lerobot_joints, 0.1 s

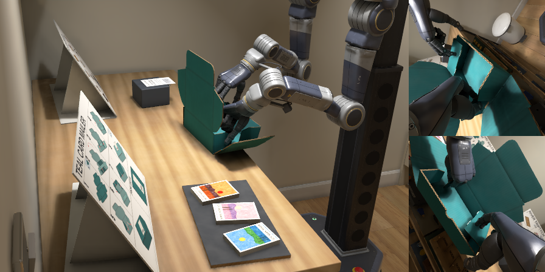R joints -19 2 -18 114 -21 -72 6, 428 -32 913, 25 -17 -95, 89 43 16, 78, tips 15 0 124, 24 93 125, 7 94 125, -10 40 66, -22 39 59. L joints 10 12 -4 99 31 -84 -99, 492 173 877, 49 18 -85, -11 98 14, 0, tips 16 -43 123, 16 -55 126, 6 -45 63, -10 -43 56, -22 -41 51. Torso joints 630. Base. Camera 970 1481 1544, -27 -86 -43, -96 28 3
{"right_j1.pos": -18.8, "right_j2.pos": 1.8, "right_j3.pos": -18.1, "right_j4.pos": 113.7, "right_j5.pos": -20.6, "right_j6.pos": -71.9, "right_j7.pos": 5.7, "right_grip.pos": 82, "right_thumb_x.pos": 15.1, "right_thumb_y.pos": 0.4, "right_thumb_z.pos": 124.2, "right_index_x.pos": 23.8, "right_index_y.pos": 93.2, "right_index_z.pos": 125.3, "right_middle_x.pos": 6.5, "right_middle_y.pos": 94.4, "right_middle_z.pos": 125.0, "right_ring_x.pos": -9.7, "right_ring_y.pos": 39.9, "right_ring_z.pos": 66.2, "right_little_x.pos": -21.7, "right_little_y.pos": 39.1, "right_little_z.pos": 59.4, "left_j1.pos": 10.2, "left_j2.pos": 11.6, "left_j3.pos": -3.6, "left_j4.pos": 99.3, "left_j5.pos": 31.0, "left_j6.pos": -84.0, "left_j7.pos": -98.6, "left_grip.pos": 0, "left_thumb_x.pos": 15.8, "left_thumb_y.pos": -43.1, "left_thumb_z.pos": 123.5, "left_index_x.pos": 16.2, "left_index_y.pos": -54.9, "left_index_z.pos": 125.5, "left_middle_x.pos": 6.5, "left_middle_y.pos": -45.0, "left_middle_z.pos": 62.8, "left_ring_x.pos": -9.9, "left_ring_y.pos": -42.9, "left_ring_z.pos": 55.7, "left_little_x.pos": -21.7, "left_little_y.pos": -41.4, "left_little_z.pos": 51.2, "t1.pos": 629.6, "forward.pos": 0.0, "left.pos": 0.0, "turn_left.pos": 0.0}

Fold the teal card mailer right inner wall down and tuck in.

{"right_j1.pos": -19.3, "right_j2.pos": 0.3, "right_j3.pos": -18.6, "right_j4.pos": 113.4, "right_j5.pos": -23.5, "right_j6.pos": -69.2, "right_j7.pos": 9.0, "right_grip.pos": 80, "right_thumb_x.pos": 15.2, "right_thumb_y.pos": 0.5, "right_thumb_z.pos": 124.3, "right_index_x.pos": 23.7, "right_index_y.pos": 93.4, "right_index_z.pos": 125.3, "right_middle_x.pos": 6.6, "right_middle_y.pos": 91.6, "right_middle_z.pos": 125.0, "right_ring_x.pos": -10.4, "right_ring_y.pos": 40.0, "right_ring_z.pos": 66.3, "right_little_x.pos": -21.5, "right_little_y.pos": 39.1, "right_little_z.pos": 59.5, "left_j1.pos": 10.1, "left_j2.pos": 11.7, "left_j3.pos": -3.7, "left_j4.pos": 97.9, "left_j5.pos": 30.8, "left_j6.pos": -83.7, "left_j7.pos": -98.9, "left_grip.pos": 0, "left_thumb_x.pos": 18.8, "left_thumb_y.pos": -72.5, "left_thumb_z.pos": 108.4, "left_index_x.pos": 22.3, "left_index_y.pos": -23.9, "left_index_z.pos": 109.0, "left_middle_x.pos": 6.5, "left_middle_y.pos": -44.9, "left_middle_z.pos": 62.6, "left_ring_x.pos": -10.0, "left_ring_y.pos": -43.1, "left_ring_z.pos": 55.3, "left_little_x.pos": -21.0, "left_little_y.pos": -40.5, "left_little_z.pos": 52.0, "t1.pos": 629.0, "forward.pos": 0.0, "left.pos": 0.0, "turn_left.pos": 0.0}
